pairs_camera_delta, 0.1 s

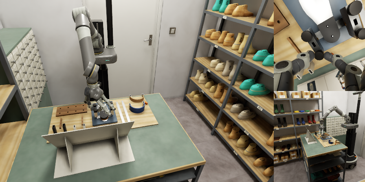R -274 115 1144, -4 84 55, 95 20 -22, 21, tips 0 -23 176, 30 120 162, 0 21 178, -30 121 160. Base. Camera 858, 4 -84 -55

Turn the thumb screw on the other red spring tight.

position x=+0 y=+0 z=+0 rotation rx=-0.1 ry=+1.3 rz=+0.8 grip=-16 thumb thumb_x=+0 thumb_y=+9 thumb_z=-3 index index_x=+0 index_y=-7 index_z=+5 middle middle_x=+0 middle_y=-11 middle_z=-4 ring ring_x=+0 ring_y=-8 ring_z=+7 | base forward=+0 left=+0 turn_left=+0.0
